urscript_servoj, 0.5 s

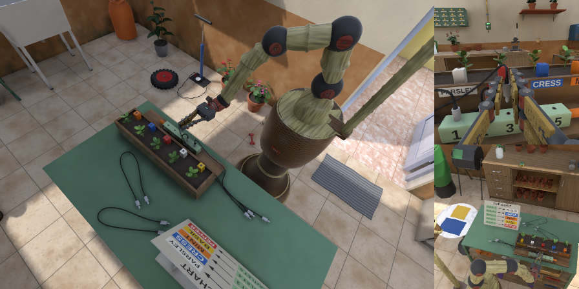R joints 56 16 83 63 -58 -81 -165, 556 -372 119, 100 0 1, 0 -100 1, 13. Torso joints 307. Base. Camera 908 141 920, -43 -34 -84, -73 68 9
servoj([0.9835, 0.2746, 1.4471, 1.1014, -1.0077, -1.4098, -2.8875])
rq_move(231)
set_torso([0.307])
set_base([0.000, 0.000, 0.0000])

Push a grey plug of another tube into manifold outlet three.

servoj([0.9794, 0.3261, 1.4502, 1.0653, -0.9881, -1.4100, -2.9056])
rq_move(254)
